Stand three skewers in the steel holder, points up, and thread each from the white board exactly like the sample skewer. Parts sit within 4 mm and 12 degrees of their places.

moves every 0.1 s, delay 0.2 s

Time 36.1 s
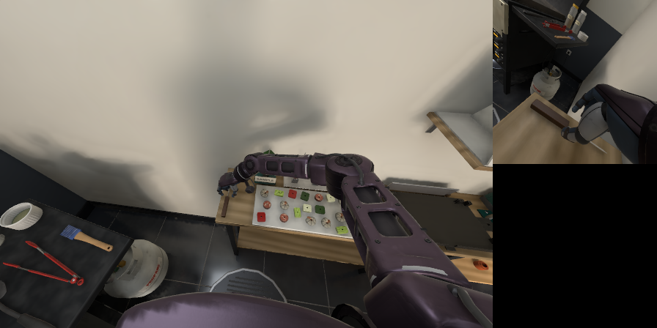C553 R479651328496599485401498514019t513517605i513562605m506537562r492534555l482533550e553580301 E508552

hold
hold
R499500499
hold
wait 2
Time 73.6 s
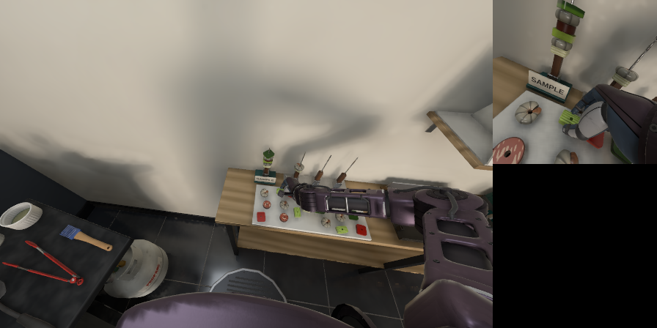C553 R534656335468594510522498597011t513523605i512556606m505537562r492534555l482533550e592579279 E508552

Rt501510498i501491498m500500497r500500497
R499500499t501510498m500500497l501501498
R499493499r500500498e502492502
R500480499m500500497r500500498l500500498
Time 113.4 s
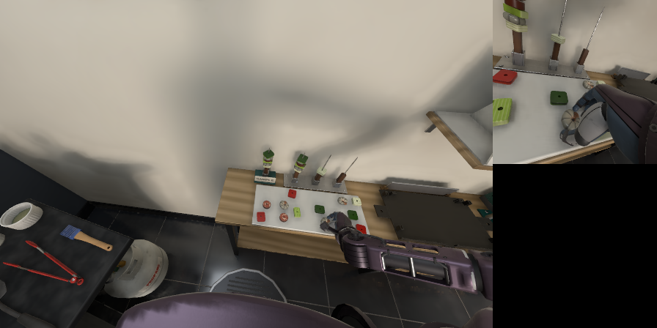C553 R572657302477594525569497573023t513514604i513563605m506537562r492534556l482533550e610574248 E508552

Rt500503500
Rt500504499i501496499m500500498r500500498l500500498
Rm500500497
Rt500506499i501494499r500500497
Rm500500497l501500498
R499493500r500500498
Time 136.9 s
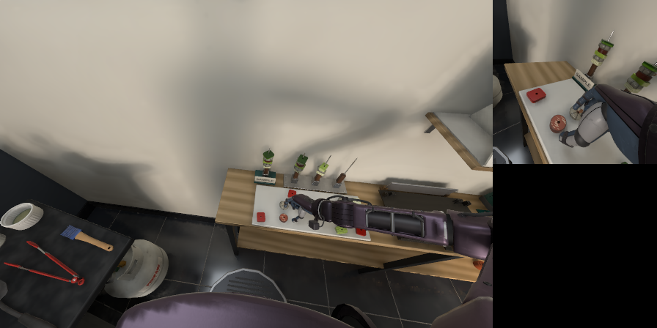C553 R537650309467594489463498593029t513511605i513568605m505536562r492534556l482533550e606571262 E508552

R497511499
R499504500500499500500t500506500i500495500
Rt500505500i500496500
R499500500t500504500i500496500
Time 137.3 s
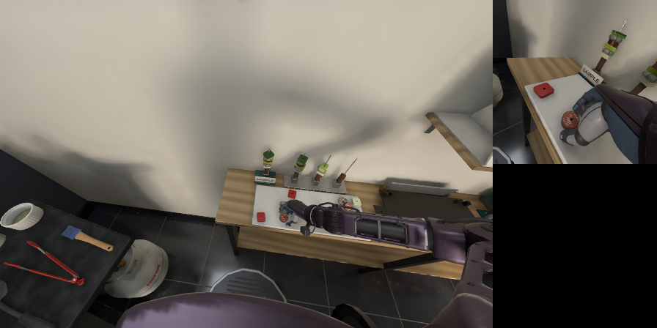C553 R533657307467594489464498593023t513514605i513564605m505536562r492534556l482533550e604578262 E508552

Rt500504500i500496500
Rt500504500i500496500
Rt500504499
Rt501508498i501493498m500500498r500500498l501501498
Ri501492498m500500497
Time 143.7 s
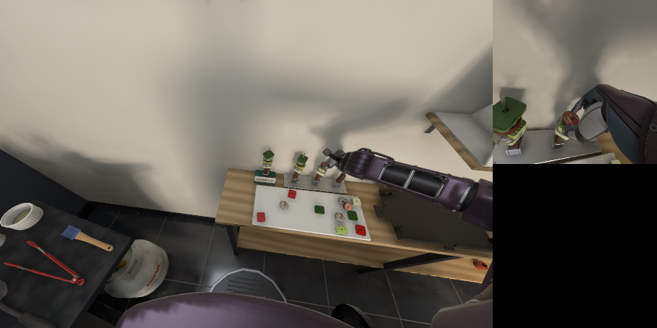C553 R573627347474594523562498579015t513521604i513558605m505537553r492535547l482535543e606562266 E508552

R526502471500499500500t500492500i500507500m500499504r500499502l500500502
R531517466t500491500i500508500m500500505r500499505l501498504
R532531466500499500500m500500505l500499503
R530538469500499500500m500500505r500500502l501498503
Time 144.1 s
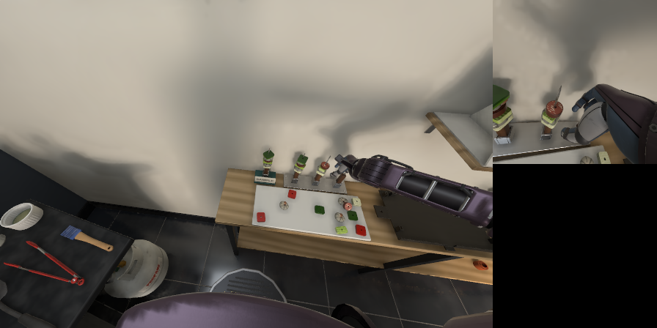C553 R581627338474594523561498579023t513515604i513564605m505536556r492534549l481535544e610561258 E508552

R530541471t500498500r500500502l500499503
R528539473500499500500i499501500
R521529479500499500500m500500501
R513519486m500500501r500500502l500500501
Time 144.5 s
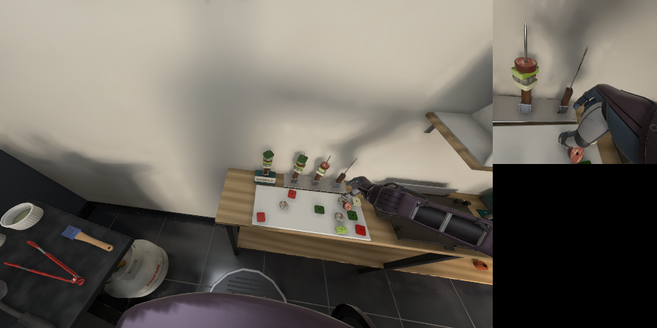C553 R594642326474594522560498580032t513509604i513569605m505536561r492534553l482533548e613564246 E508552

R506509494
R501503498
hold
R499499500
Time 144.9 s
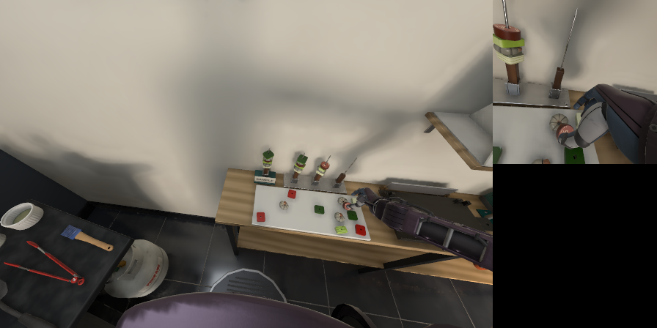C553 R599650321473594522559498581032t513508604i512570605m505536562r492534555l482533550e613567243 E508552

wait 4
R499499501
hold
hold
hold
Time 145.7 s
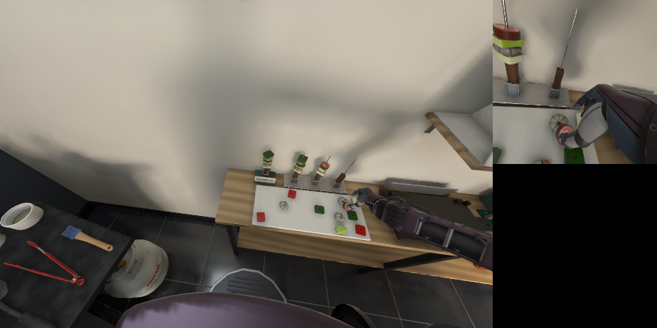C553 R599650321473594522559498580032t513508604i512570605m505536562r492534555l482533550e613567243 E508552

R495502504500503499500
R491505507500507499500e497504512
R490509508500507500500
R493513506500505500500
R496516503
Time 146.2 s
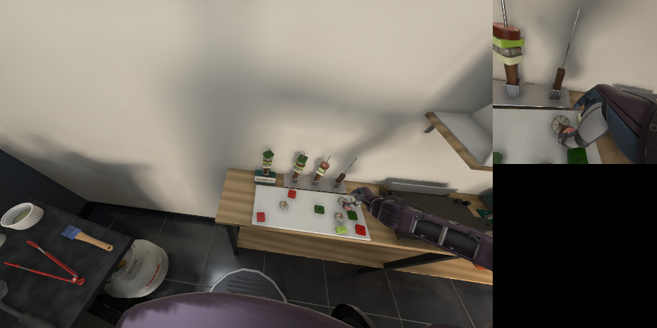C553 R597651323475594523563497578032t513508604i512570605m505536562r492534555l482533550e612568245 E508552

R498516500500501500500t500505500i500495500
R499510499
Rt500505500i500495500
Rt500504500i500495500
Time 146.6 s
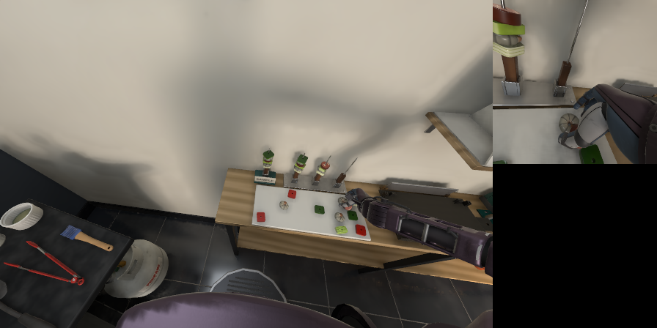C553 R596656324476594524566498575031t513509604i512569605m505536562r492534555l482533550e610572249 E508552

R498499499t500504500i500495500
Rt500504500i500495500
Rt500499500i500499500
Rt500504499i501495499m500500499
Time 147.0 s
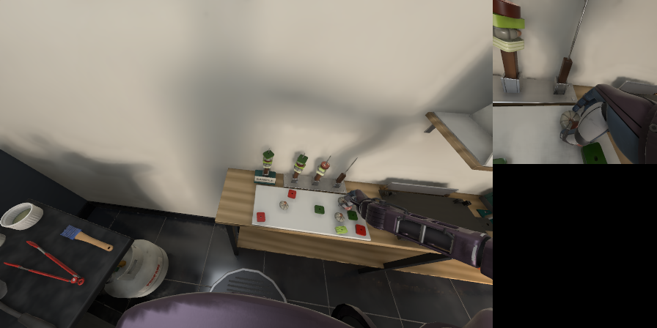C553 R596657324476594524566498575023t513515605i512563605m505536562r492534555l482533550e610572249 E508552

Rt500509498i501491498m500500497r500500498l501500498
hold
Rt501509499i501492499m500500497r500500497
Ri501492499m500500497l501500498
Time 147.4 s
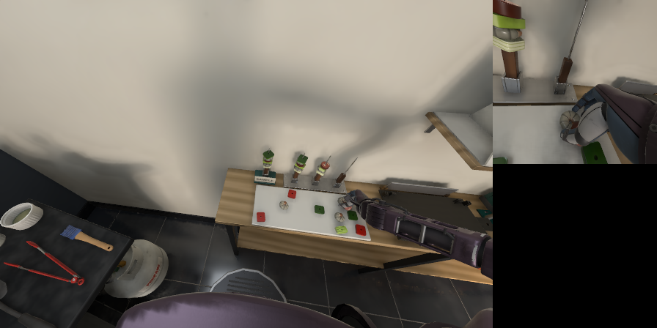C553 R596657324476594524566498575021t513516604i513561605m505536561r492534555l482533549e610572249 E508552

Rr500500498
R496500504m500500497r500500498l500500498
R493499508
R491499510m500500498r500500498l500500498
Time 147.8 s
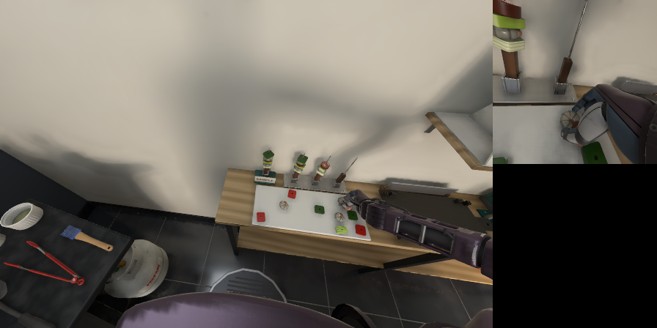C553 R596657324476594524566498575019t513517604i513561605m505537557r492534552l483533547e610572249 E508552

R491499510m500500498r499500498
R493499507
hold
Rm500501499r500501499l500501499
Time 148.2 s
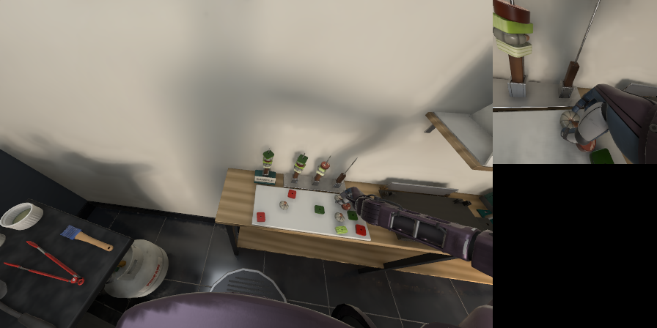C553 R593657328476594524566498575019t513517604i513561605m505537555r492534550l483533545e609573252 E508552

hold
hold
R498487500
R497473500r500501499l500501499
R494458501
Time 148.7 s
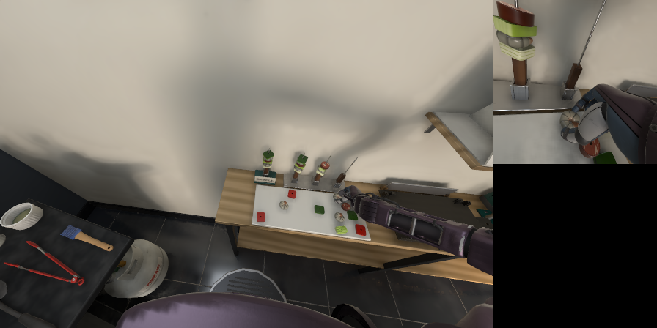C553 R592657328476594524566498575020t513517604i513561605m505538553r492534548l482534544e609574253 E508552

R488450502e507477492
R484445504e506477493
R482446505499501500500e504479497
R481447506e502482500
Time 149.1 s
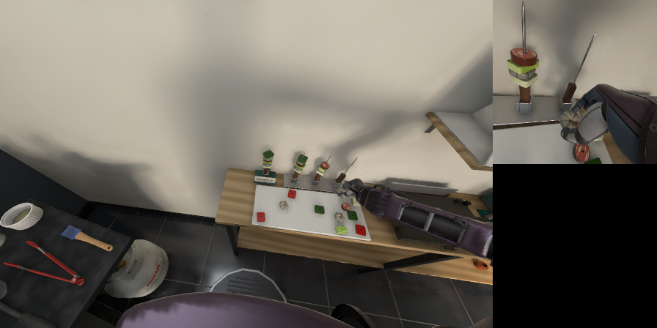C553 R590643329476594525566497575020t513517604i513561605m505538553r492535548l482535543e611566250 E508552

R481447509500501500500e501483503
R482451517
R483458525500501500500
R488471527
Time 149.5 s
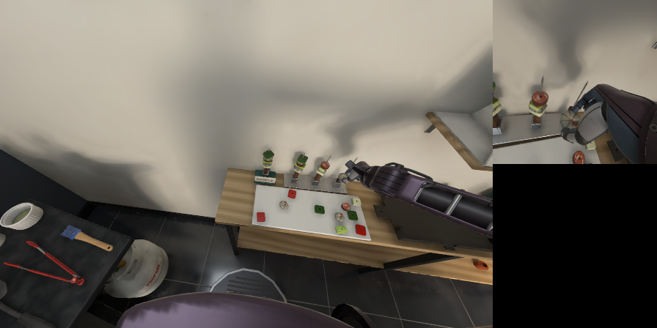C553 R583621332476594524567498574020t513517604i513561605m505538553r492535547l482535543e613559249 E508552

R492483523
R496493513
hold
hold
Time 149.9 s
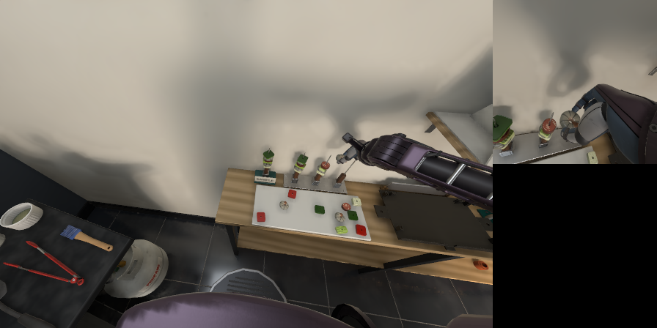C553 R579608341477594524568498573020t513517604i513561605m505538553r492535547l482535543e610555257 E508552

R499499499
hold
hold
R499500500
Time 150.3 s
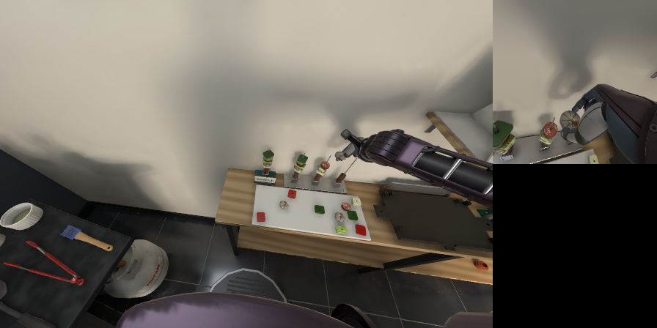C553 R578608342477594525568498573020t513517604i513561605m505538553r492535547l482535543e610555259 E508552

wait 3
R494501504
R489502510
R487502513
R488502512
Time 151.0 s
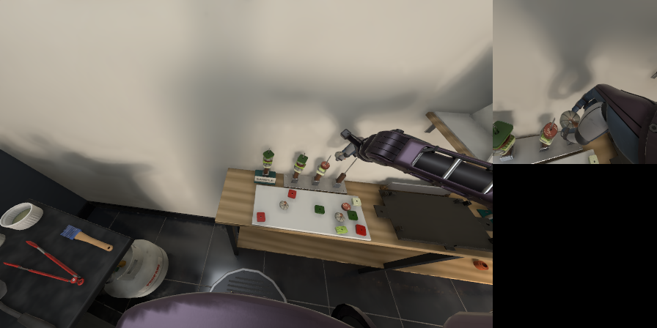C553 R578608343476594525568498573020t513517604i513561605m505538553r492535547l482535543e609555259 E508552

R492503507
R496505503
R499508500
R499511499
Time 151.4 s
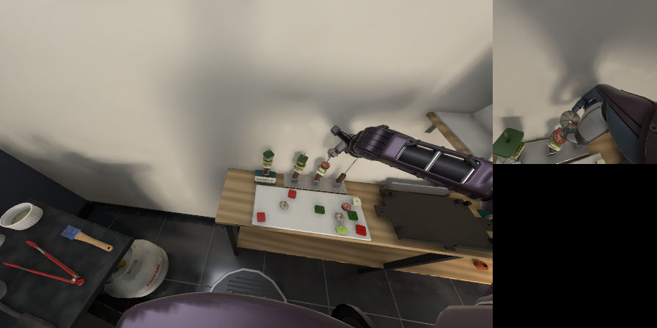C553 R574609348477594524568498573020t513517604i513561605m505538553r492535547l482535543e607556265 E508552

R499516499
R498520499e498505503
R498523499
R499522500
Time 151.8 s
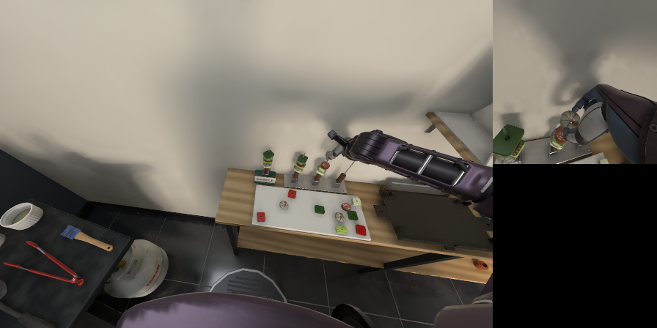C553 R574614348477594525568498573020t513517604i513561605m505538553r492535547l482535543e606558266 E508552

R499517499
R499511499
R499505499
hold
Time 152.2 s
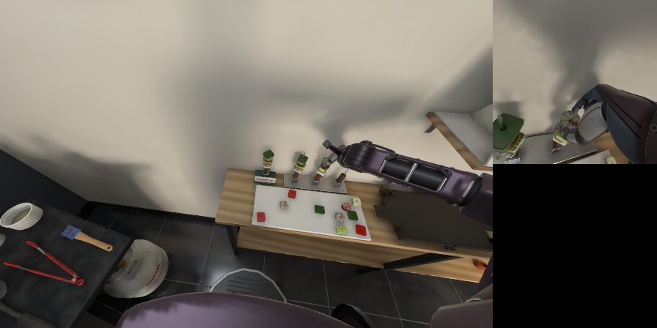C553 R574623348477594524568498573020t513517604i513561605m505538553r492535547l482535543e605561267 E508552

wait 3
Rt500504499i500496499
R499500500500499500500t499500500i500499500
Rt500498500i500502500
R500500498t500496500i500504500
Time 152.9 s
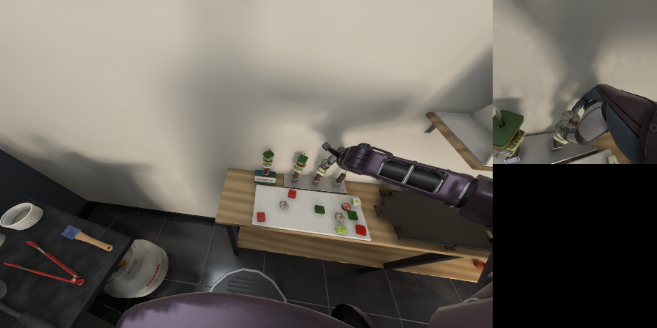C553 R574624348477594525568498573020t513517604i513561605m505538553r492535547l482535543e605562267 E508552

R507500490t500494500i500507500m500499502r500500501l500500501
R514501481500499500500i500506500m500500505r500500503l501498502
R515507471500494500500t500497500m500499506r500499503l500498504
R510516467500488500500m500500505r500499506l500499503
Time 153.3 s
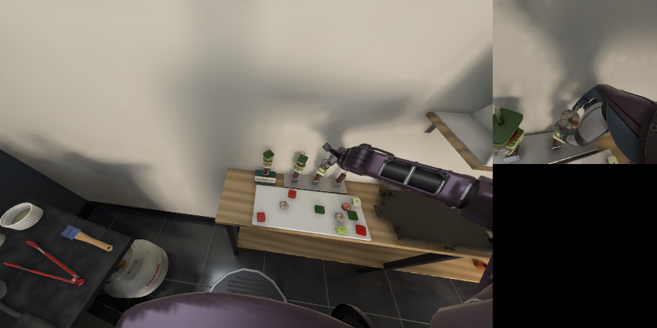C553 R575624346476594524567498574026t513513604i512565605m505537554r492535548l482535543e606562265 E508552

R501525466500483500500m500500504r500499504l500500502
R495530467500481500500m500500503r500500504l500501503
R492532467500480500500
R492532468500481500500l500500501
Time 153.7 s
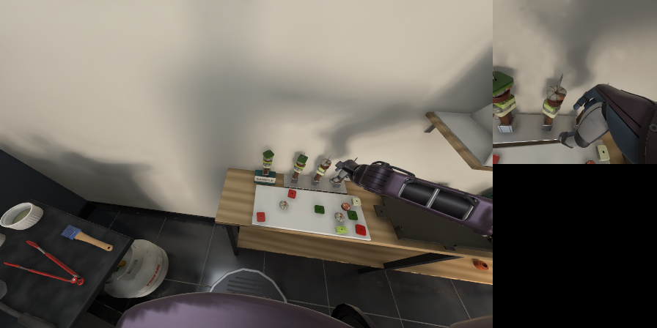C553 R579630335473594521556498583030t513510604i512569605m505537560r492534553l482533547e611563254 E508552

R493531468500481500500l500500501
R493529471500483500500l501499501
R494521478500487500500
R496513486500491500500
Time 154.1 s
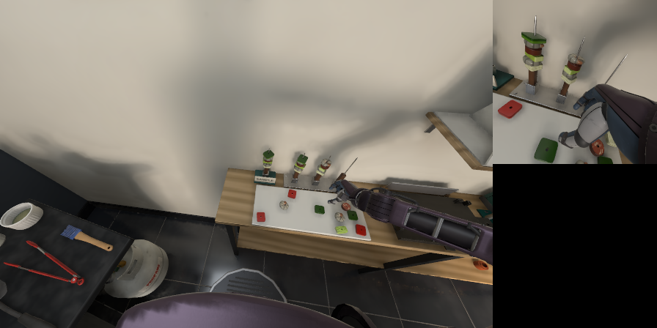C553 R576643321469594513532498595031t513510604i512569605m505537562r492534555l482533549e613566246 E508552

R498506493
hold
hold
hold
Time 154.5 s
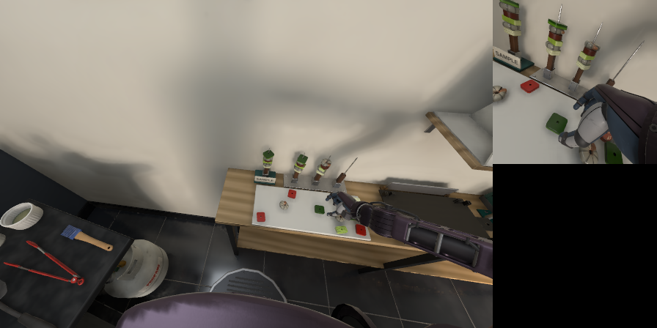C553 R575650314467594508519498598031t513510604i512569605m505537562r492534555l482533550e613568243 E508552

hold
R493504502
R488509503e497506510
R487514502
R490514502500501500500
R494514500
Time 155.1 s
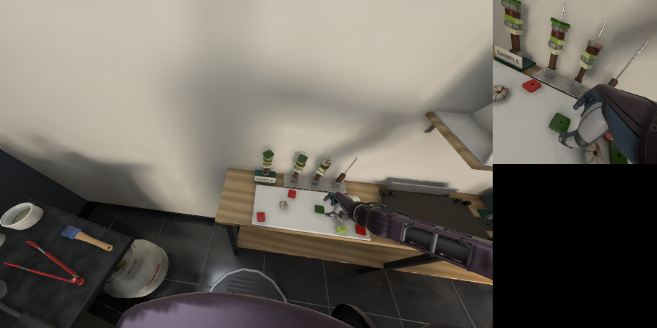C553 R572651315467594508519498598031t513510604i512569605m505537562r492534555l482533550e612569245 E508552

R497511500t500505500i500495500
R499507499
R499503500500499500500t500505500i500495500
Rt499504500i500495500
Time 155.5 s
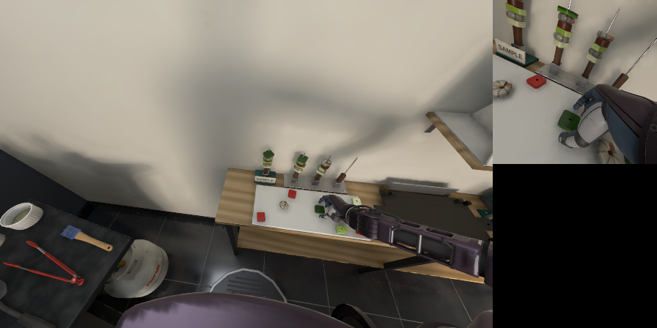C553 R570657315467594509520498598029t513510604i512568605m505537562r492534555l482533550e611573247 E508552

Ri500495500
Rt500504500i500495500
Rt500505500i500495500
Ri500495500
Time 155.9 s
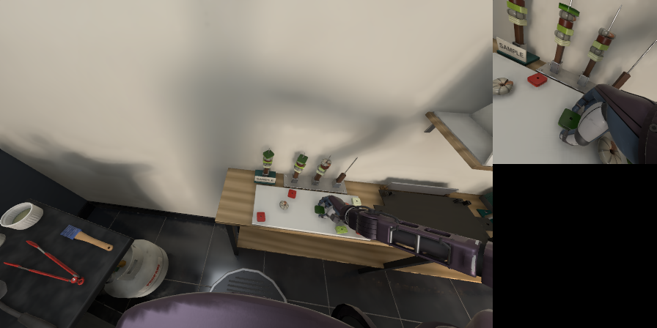C553 R570657315467594508519498598023t513514605i513561605m505537562r492534555l482533550e610573248 E508552

Rt500505500i500495500
Rt500502500i500499500
Rt500507499i501495499
Rt500512498i501492498m500500497r500500497l500500498
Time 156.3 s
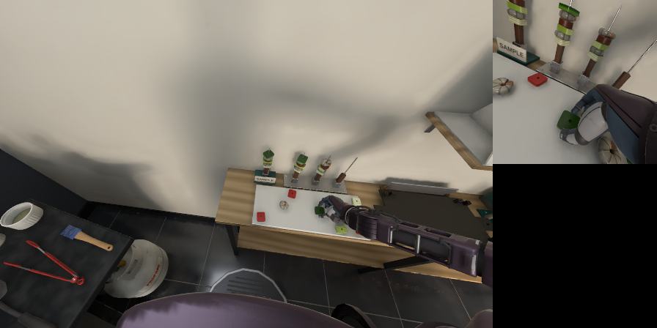C553 R570657315467594508519498598020t513514605i513556606m505537562r492534555l482533550e611573248 E508552

R499493501
R500480502t500512498i501492498
R501465507501503500500t501509499m500500497r500500498l501500498
R503453513500509500500t501506499i501495499r500500498
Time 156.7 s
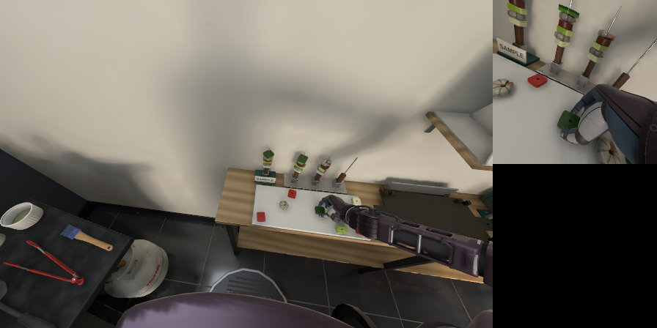C553 R570656315467594508519498598017t513516605i513556605m505537559r492534553l482533548e611573248 E508552

R505447518500513500500t501505499m500500497r500500498
R506446521500515500500i500495499m500500499r500501498l500501499
R507446523500516500500t500506499e501481504
R507447524500517500500t500508499i500493498e500482508
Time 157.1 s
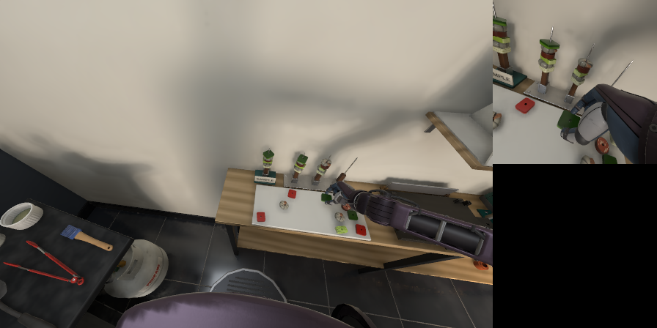C553 R572637321468594513531498595018t513516604i513556605m505537556r492534551l483533546e613564246 E508552

R508449528500517500500t500507499i501494498l500501499e498483514
R508455533500516499500t500505500i501495499
R508464534500513499500r499500500l500500501
R506476530500509500500
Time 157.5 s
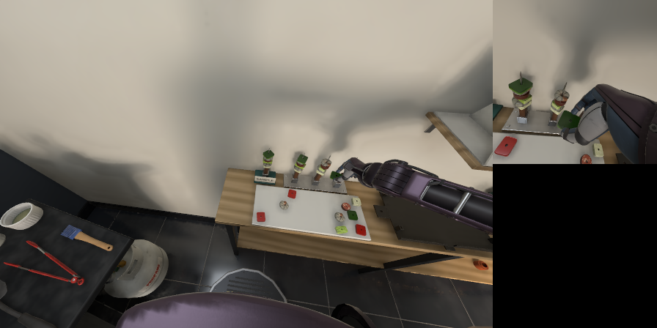C553 R576617332472594520552498585017t513516604i513556605m505537556r492535550l482534545e613558248 E508552

R504487520500505500500t501506499m500500501r500500501
R501495509
hold
hold
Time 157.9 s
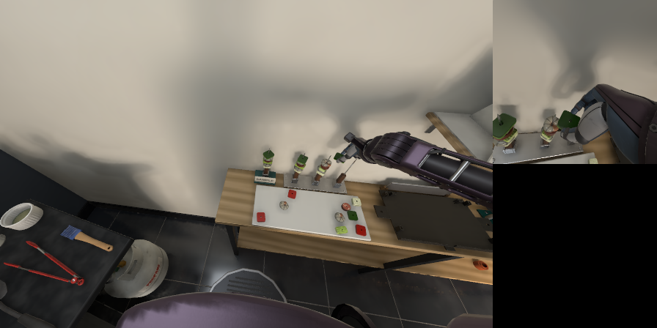C553 R578608342474594522562498579018t513516605i513556606m505537557r492535550l482534546e611554256 E508552

hold
hold
R499499500
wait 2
R494501505
R490502510
